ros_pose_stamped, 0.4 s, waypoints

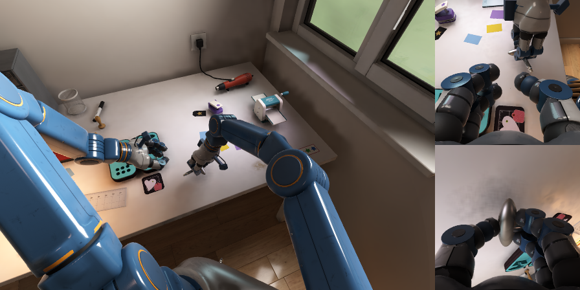R 465 276 53, -20 33 -92, -87 38 32, 15, tips 0 -20 115, 15 18 117, -16 18 117. L 393 380 149, 61 -48 -62, -64 -77 -3, 16, tips 0 20 116, 15 -18 117, -15 -18 117. Camera 51 30 753, 59 25 -77, 39 -92 0
right_pose: {position: {x: 0.4654, y: 0.2757, z: 0.0532}, orientation: {x: -0.524, y: 0.829, z: 0.195, w: 0.005}}
right_gripper: {position: 0.0153}
right_thumb: {thumb_x: 0.0000, thumb_y: -0.0201, thumb_z: 0.1148}
right_index: {index_x: 0.0155, index_y: 0.0180, index_z: 0.1167}
right_middle: {middle_x: -0.0156, middle_y: 0.0176, middle_z: 0.1167}
left_pose: {position: {x: 0.3932, y: 0.3803, z: 0.1494}, orientation: {x: 0.846, y: -0.310, z: 0.413, w: 0.135}}
left_gripper: {position: 0.0159}
left_thumb: {thumb_x: 0.0000, thumb_y: 0.0200, thumb_z: 0.1156}
left_index: {index_x: 0.0152, index_y: -0.0185, index_z: 0.1171}
left_middle: {middle_x: -0.0152, middle_y: -0.0185, middle_z: 0.1171}

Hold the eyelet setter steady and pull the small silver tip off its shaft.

right_pose: {position: {x: 0.4658, y: 0.2735, z: 0.0595}, orientation: {x: -0.408, y: 0.873, z: 0.266, w: -0.032}}
right_gripper: {position: 0.0007}
right_thumb: {thumb_x: 0.0000, thumb_y: -0.0055, thumb_z: 0.1061}
right_index: {index_x: 0.0147, index_y: 0.0060, index_z: 0.1097}
right_middle: {middle_x: -0.0154, middle_y: 0.0057, middle_z: 0.1098}
left_pose: {position: {x: 0.3994, y: 0.3701, z: 0.1361}, orientation: {x: 0.846, y: -0.310, z: 0.413, w: 0.135}}
left_thumb: {thumb_x: 0.0000, thumb_y: 0.0194, thumb_z: 0.1157}
left_index: {index_x: 0.0152, index_y: -0.0179, index_z: 0.1173}
left_middle: {middle_x: -0.0152, middle_y: -0.0179, middle_z: 0.1173}
